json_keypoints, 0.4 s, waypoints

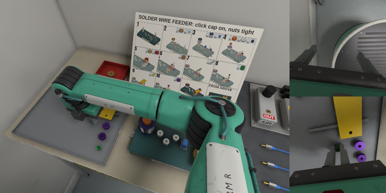R 512 88 884, 0 0 -100, -10 -99 0, 13. L 185 247 432, 16 -1 -99, -20 -98 -2, 110. Camera 262 -185 1434, 58 16 -80, 22 -97 -3
{"right": {"points": [511.4, 87.5, 1004.3, 513.2, 104.1, 884.4, 509.9, 71.6, 884.3]}, "left": {"points": [166.2, 248.2, 550.8, 171.9, 183.3, 430.8, 197.8, 310.6, 433.6]}}

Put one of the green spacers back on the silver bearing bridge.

{"right": {"points": [512.7, 68.4, 1086.1, 513.9, 78.7, 966.2, 511.9, 58.8, 966.1]}, "left": {"points": [166.1, 248.2, 550.7, 171.8, 183.5, 430.8, 197.8, 310.8, 433.7]}}
